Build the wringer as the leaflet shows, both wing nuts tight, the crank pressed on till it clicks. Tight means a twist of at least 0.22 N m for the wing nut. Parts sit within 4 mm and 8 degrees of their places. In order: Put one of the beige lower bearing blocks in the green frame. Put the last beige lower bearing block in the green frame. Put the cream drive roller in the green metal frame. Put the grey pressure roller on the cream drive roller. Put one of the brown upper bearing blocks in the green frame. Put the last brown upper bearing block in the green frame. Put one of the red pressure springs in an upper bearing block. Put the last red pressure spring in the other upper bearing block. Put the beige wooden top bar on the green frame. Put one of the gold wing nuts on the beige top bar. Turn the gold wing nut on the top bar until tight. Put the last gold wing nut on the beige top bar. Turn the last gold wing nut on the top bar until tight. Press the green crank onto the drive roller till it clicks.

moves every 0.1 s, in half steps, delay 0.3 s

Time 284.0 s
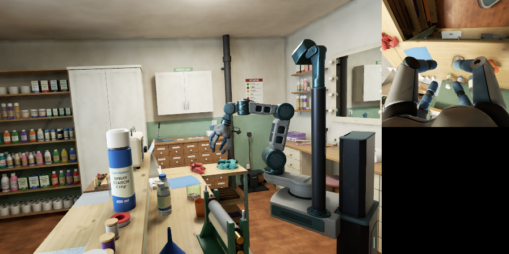C505 R536566578467593517440494420060t500461658i540500657m500539657r461500658e627514554

R501500503 B513500468
B516499462
B518499456
B520499451
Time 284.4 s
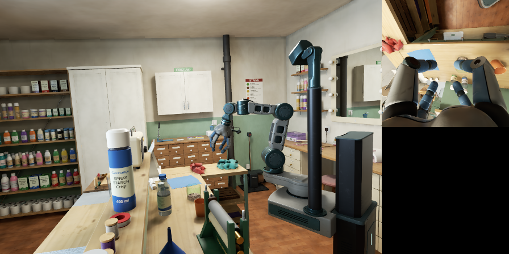C505 R537566585468593519436494423060t500461658i540500657m500539657r461500658e627514557

B523499446
R501500503 B525499439
B527498434
B529498430
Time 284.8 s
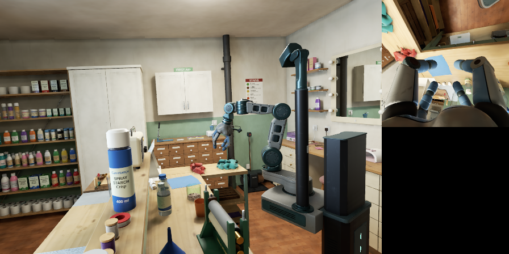C505 R543566606471593523427494432060t500461658i540500657m500539657r461500658e628514565

B531498428
B532498425
B532498421
B533497418
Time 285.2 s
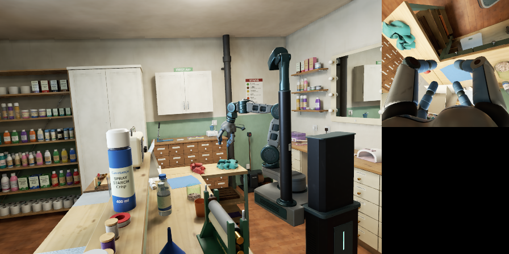C505 R557566635476593528415494448060t500461658i540500657m500539657r461500658e632514578

B534497416
B535497417
B535497418
B534497418
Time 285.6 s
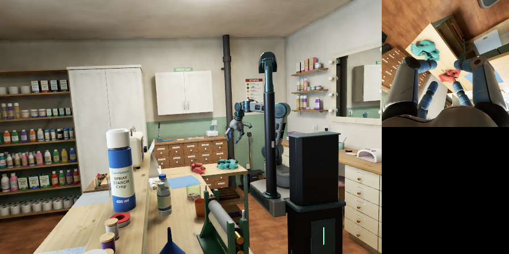C505 R581566665483593533405494470060t500461658i540500657m500539657r461500658e640514592

B533497419
B533497420
B533497422
B531497426
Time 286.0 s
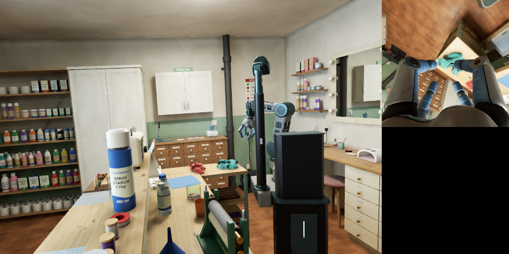C505 R613566690492593536400494495060t500461658i540500657m500539657r461500658e652514605

B529497430
B528498434
B526498438
B524498441
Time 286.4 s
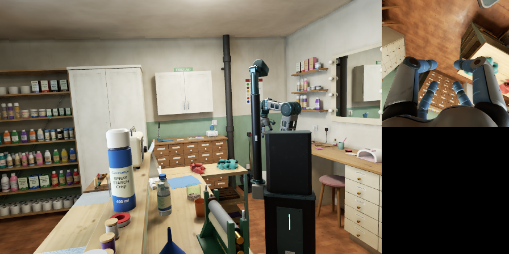C505 R648567706501593537402494519060t500461658i540500657m500539657r461500658e666514613

B522498446
B520498453
B517499459
R498500499 B514499465
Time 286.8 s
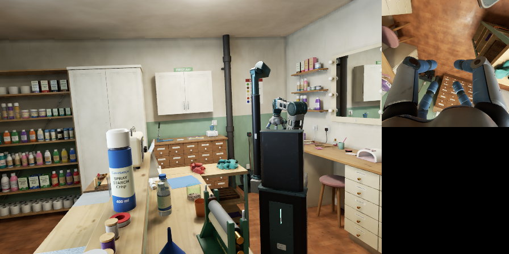C505 R679566712509593536408494538060t500461658i540500657m500539657r461500658e678514617

B512499471
B509499476
B506499484
R496498499 B503499491
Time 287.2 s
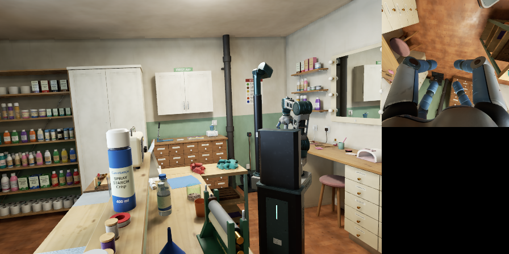C505 R700566712513593535413494549060t500461658i540500657m500539657r461500658e687514619

hold
hold
R500500500
hold
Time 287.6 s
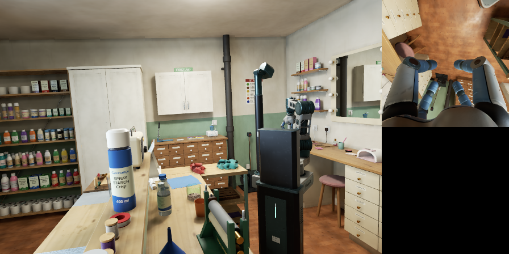C505 R707566712515593534416494553060t500461658i540500657m500539657r461500658e690514619

hold
hold
B500500500
B502500502
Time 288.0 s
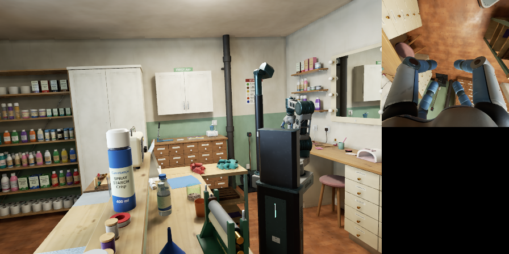C505 R707566712515593534416494553060t500461658i540500657m500539657r461500658e690514619

B505500505
B508500508
B512500513
B515500517
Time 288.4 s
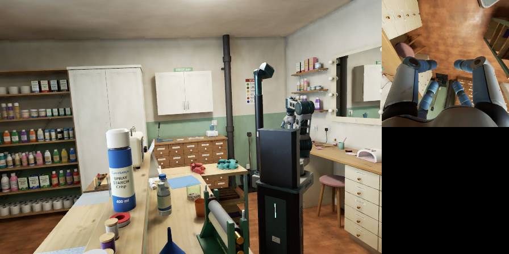C505 R707566712515593534416494554060t500461658i540500657m500539657r461500658e690514620

B519500520
B522501523
R499500502 B526501527
B529501530
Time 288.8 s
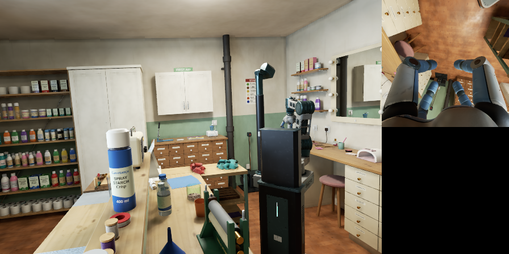C505 R708566717514593535415494552060t500461658i540500657m500539657r461500658e693514624

B532502532
B535502537
B539502537
B542502538
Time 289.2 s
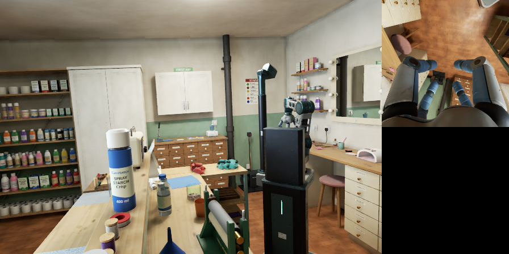C505 R708566728512593535412494546060t500461658i540500657m500539657r461500658e698514635

B544503541
B547503543
B550503543
B553503543
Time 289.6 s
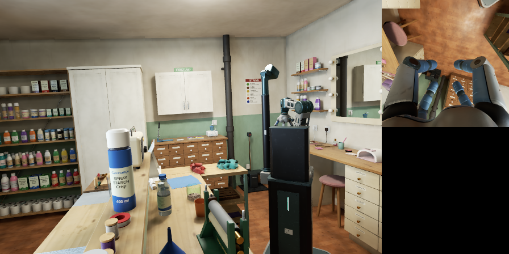C505 R705566746508593536407494537060t500461658i540500657m500539657r461500658e705514652

B555504546
B557504547
B559504547
B562504548
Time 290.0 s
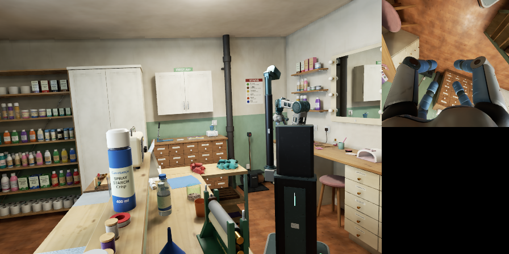C505 R698566768504593537403494525060t500461658i540500657m500539657r461500658e710514675

B564504550
B566504552
B567504553
B569505555
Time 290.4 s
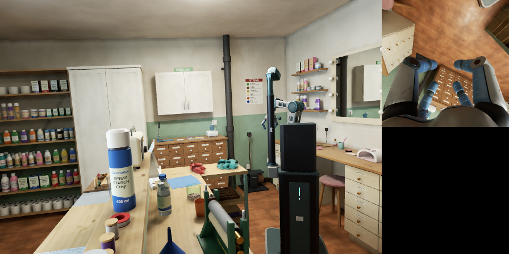C505 R687566793498593537401494510060t500461658i540500657m500539657r461500658e714514703

R498500499 B570505556
B571505556
B572505557
B574505559
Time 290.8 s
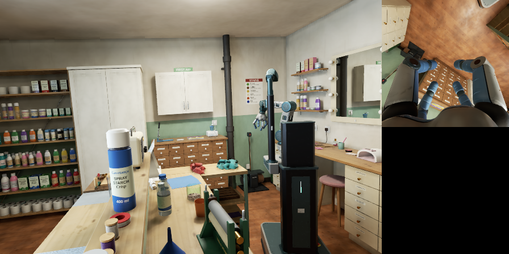C505 R671566819492593536400494493060t500461658i540500657m500539657r461500658e712514735

B574505559
B575505559
B575505559
B576504559
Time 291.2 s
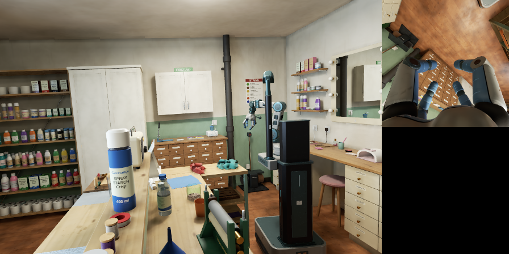C505 R648566844485593534404494474060t500461658i540500657m500539657r461500658e705514769

B576504559
B576504560
B575505561
B575505560
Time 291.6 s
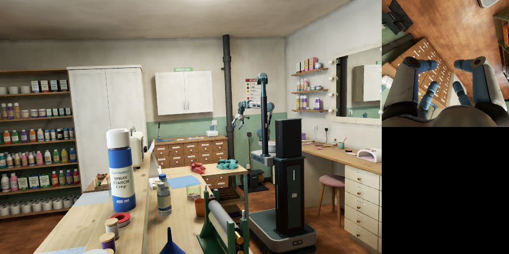C505 R621566865479593531410494456060t500461658i540500657m500539657r461500658e690514802

B575504559
B574504557
B573504559
B573504558
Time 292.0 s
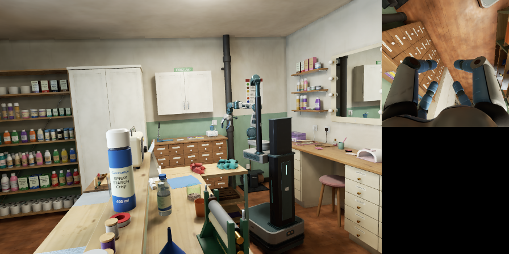C505 R589566881473593526420494440060t500461658i540500657m500539657r461500658e669514832

B572504557
B570504556
B569504555
B567503553
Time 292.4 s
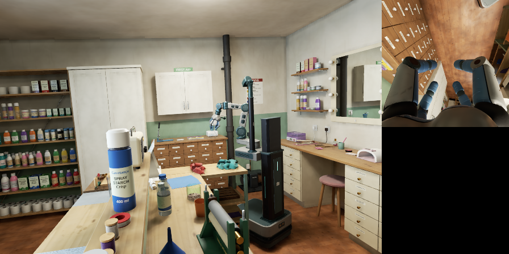C505 R556566890469593521433494426060t500461658i540500657m500539657r461500658e644514857

B566503551
B564503551
B562503550
B560503548
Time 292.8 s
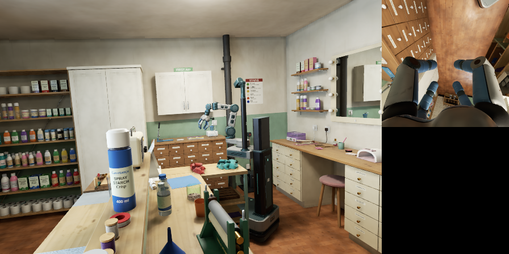C505 R524566893466593515447494415060t500461658i540500657m500539657r461500658e616514876

B558502546
B555502544
B553502542
B551502541
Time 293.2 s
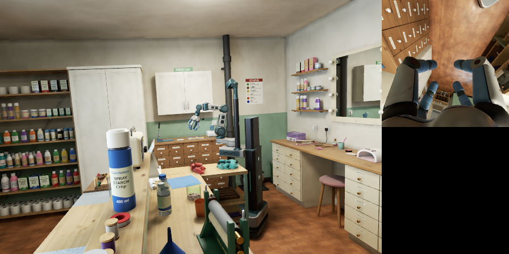C505 R495566890464593509461494408060t500461658i540500657m500539657r461500658e589514888

B548502538
B545502536
R502500501 B542501534
B539501531
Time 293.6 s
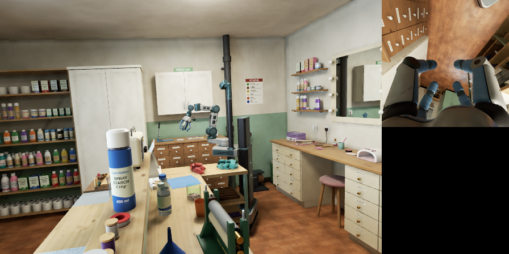C505 R471566885463593504474494404060t500461658i540500657m500539657r461500658e564514895

B536501529
B533501527
B530501524
B527501521
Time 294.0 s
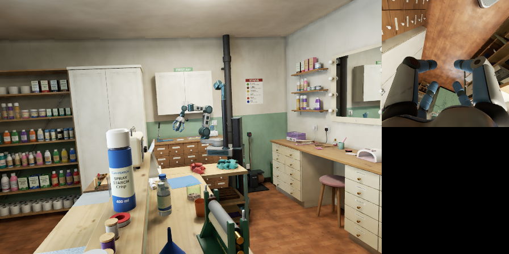C505 R452567878463593500484494401060t500461658i540500657m500539657r461500658e544514899

B524500517
B521500514
R501498503 B517500514
B513500513
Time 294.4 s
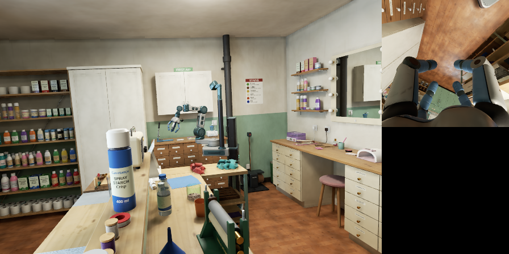C505 R439566871463593497493494400060t500461658i540500657m500539657r461500658e529514899

B510500510
R500500500 B507500507
hold
hold
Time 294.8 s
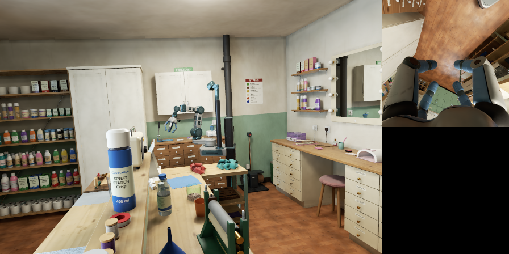C505 R432566868463593496496494400060t500461658i540500657m500539657r461500658e521514900

hold
hold
B500500500
B502500501
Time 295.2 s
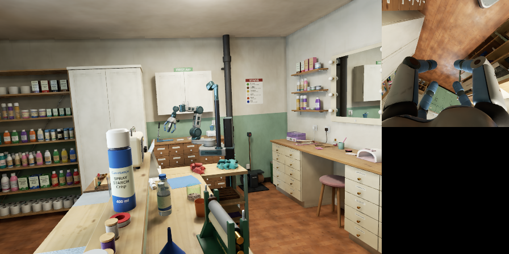C505 R431566867463593495497494400060t500461658i540500657m500539657r461500658e519514900

B507500504
B513500509
B519500513
B524500516
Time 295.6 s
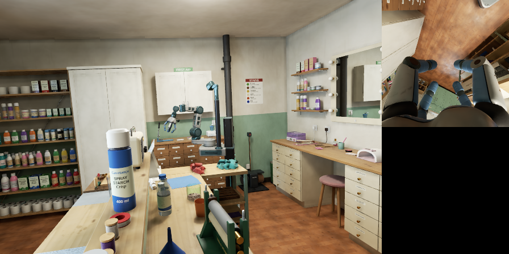C505 R431566867463593495497494400060t500461658i540500657m500539657r461500658e519514900

B530500519
B536501523
R498500499 B541501528
B546501531
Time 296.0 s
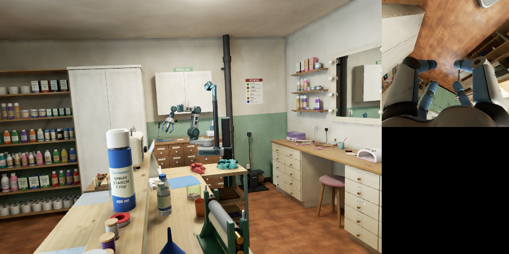C505 R424566863463593494502494400060t500461658i540500657m500539657r461500658e510514900

B551501534
R498502499 B555502538
B559502542
B563502543
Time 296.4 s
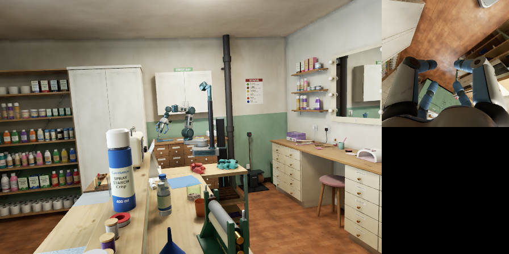C505 R408566855464593491510494401060t500461658i540500657m500539657r461500658e491514898

B566503545
B568503548
B570503548
B571503548
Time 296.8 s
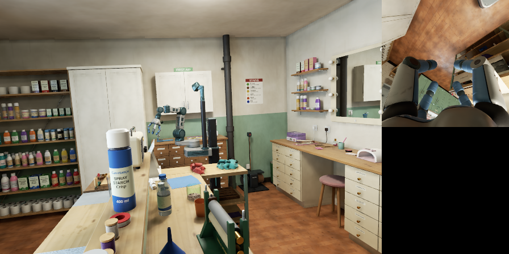C505 R387566840465593486522494403060t500461658i540500657m500539657r461500658e464514893

B572504551
B573504551
B574504549
B573503548
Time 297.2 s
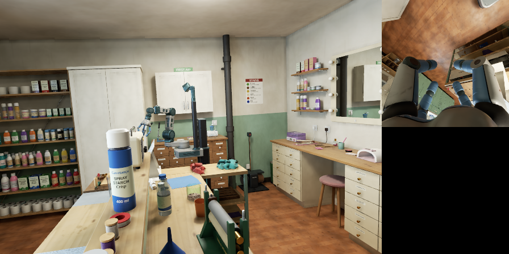C505 R364566819468593481536494407060t500461658i540500657m500539657r461500658e433514883

B572503549
B570504549
B568504548
B566503544
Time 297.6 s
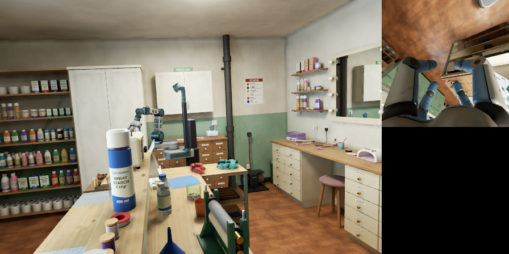C505 R344566794471593477550494414060t500461658i540500657m500539657r461500658e402514868

B563503541
B560503540
B556502537
B551502534
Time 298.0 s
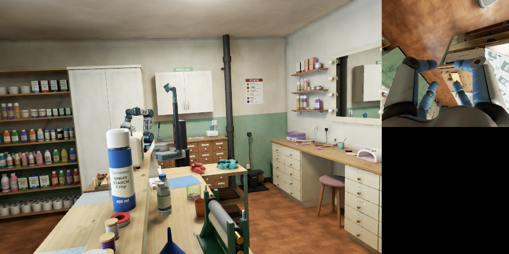C505 R330566767475593473562494422060t500461658i540500657m500539657r461500658e376514849

B547502532
B542502529
B537501523
B531501519
